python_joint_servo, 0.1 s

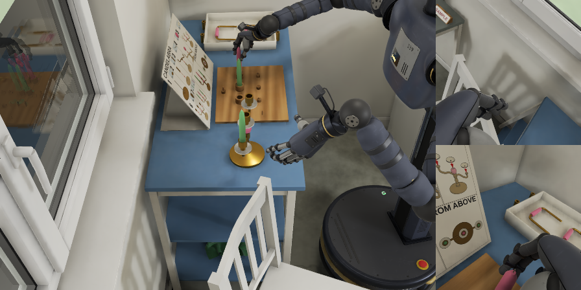R joints 13 66 -23 100 25 -75 111, 520 -531 128, 35 7 -94, 19 -98 0, 29, tips 15 25 124, 24 68 126, 6 69 125, -10 40 66, -21 39 60. L joints 44 47 -14 118 63 -90 102, 551 218 394, 25 -80 -55, -75 -52 42, 96, tips 15 12 123, 21 -106 124, 4 -106 125, -13 -107 122, -28 -104 102. Torso joints 768. Base. Camera 843 1122 1332, -9 -69 -72, -98 18 -6
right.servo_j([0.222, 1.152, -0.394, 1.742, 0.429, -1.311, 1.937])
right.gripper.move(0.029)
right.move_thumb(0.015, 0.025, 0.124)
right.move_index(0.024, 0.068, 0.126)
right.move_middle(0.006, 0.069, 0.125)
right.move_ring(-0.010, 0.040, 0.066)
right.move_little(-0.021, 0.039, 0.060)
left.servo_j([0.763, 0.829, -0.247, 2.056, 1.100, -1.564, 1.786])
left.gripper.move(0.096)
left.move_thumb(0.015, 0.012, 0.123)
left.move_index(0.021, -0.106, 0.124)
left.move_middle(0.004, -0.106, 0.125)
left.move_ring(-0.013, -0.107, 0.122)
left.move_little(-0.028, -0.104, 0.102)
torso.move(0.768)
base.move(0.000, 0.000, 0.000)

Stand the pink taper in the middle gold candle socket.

right.servo_j([0.220, 1.148, -0.396, 1.741, 0.423, -1.310, 1.940])
right.gripper.move(0.021)
right.move_thumb(0.015, 0.029, 0.124)
right.move_index(0.024, 0.062, 0.126)
right.move_middle(0.006, 0.064, 0.125)
right.move_ring(-0.010, 0.041, 0.066)
right.move_little(-0.021, 0.039, 0.059)
